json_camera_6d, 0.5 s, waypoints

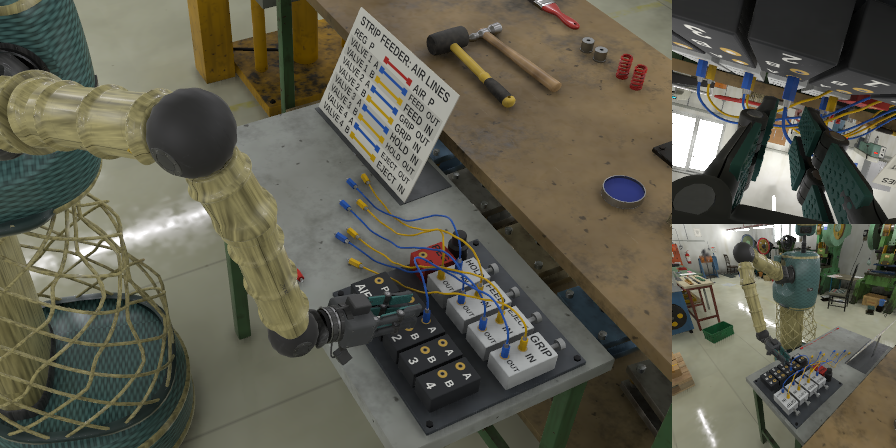R 126 158 1586, 86 -11 50, -45 -63 64, 23. Base. Camera 2052, 0 -73 -69
{"arm": {"position": [0.126, 0.158, 1.586], "rotation": [-0.243, 0.769, 0.591, -0.446, -0.630, 0.636], "gripper": 0.023}, "base": [0.000, 0.000, 0.000]}

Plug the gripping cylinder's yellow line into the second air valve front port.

{"arm": {"position": [0.100, 0.072, 1.534], "rotation": [-0.744, 0.513, 0.429, -0.254, -0.810, 0.528], "gripper": 0.023}, "base": [0.000, 0.000, 0.000]}
